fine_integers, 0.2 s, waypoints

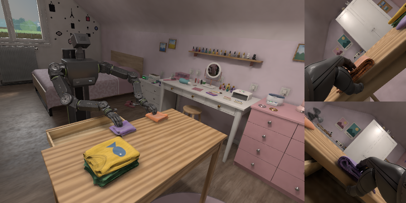R 740 -6 800, 63 1 -78, 78 1 63, 46, tips 13 15 105, 17 74 105, 3 74 105, -11 76 102, -23 73 91. L 735 295 804, 63 1 -78, -78 0 -63, 39, tips 13 -18 104, 18 -69 105, 3 -70 105, -11 -68 103, -24 -68 92. Base. Camera 1575 -502 1387, -67 64 -37, 66 75 8
73992,-596,79970,18238,18393,6494,4645,1291,1526,10452,1740,7416,10547,329,7446,10516,-1064,7585,10238,-2261,7282,9141,73515,29483,80414,-18346,18210,-6402,3901,1274,-1820,10398,1785,-6945,10517,339,-7015,10504,-1052,-6769,10258,-2361,-6769,9157,0,0,0

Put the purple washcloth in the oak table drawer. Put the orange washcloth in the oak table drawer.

73839,-627,79988,18232,18398,6478,2663,1295,2264,10298,1740,6750,10552,326,6936,10464,-1069,7532,10224,-2317,6928,9143,73299,29427,80332,-18320,18215,-6375,3913,1278,-1360,10427,1785,-6473,10519,338,-6520,10503,-1051,-6522,10248,-2344,-6691,9157,-8,-8,-6
